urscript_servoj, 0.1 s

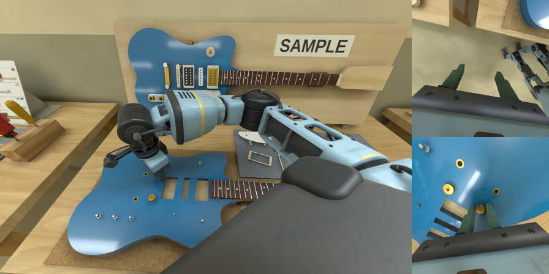R joints 110 19 -83 101 -97 95 157, 465 -36 903, 0 0 -100, 97 24 0, 25. L joints 127 85 -78 126 104 -107 8, 354 400 1031, 0 0 -100, -59 -81 0, 70. Torso joints 397. Base. Head -32 45. Camera 187 -43 1303, 60 -37 -71, -53 -85 0
servoj([1.9145, 0.3373, -1.4573, 1.7617, -1.6843, 1.6604, 2.7399]) # right
rq_move(196) # right
servoj([2.2130, 1.4757, -1.3537, 2.2050, 1.8133, -1.8684, 0.1330]) # left
rq_move(94) # left
set_torso([0.397])
set_base([0.000, 0.000, 0.0000])
set_head([-0.5574, 0.7852])

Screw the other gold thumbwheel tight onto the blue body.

servoj([1.9249, 0.3379, -1.4696, 1.7611, -1.6760, 1.6507, 2.2408]) # right
rq_move(95) # left
set_base([0.000, 0.000, 0.0001])
set_head([-0.5546, 0.7852])
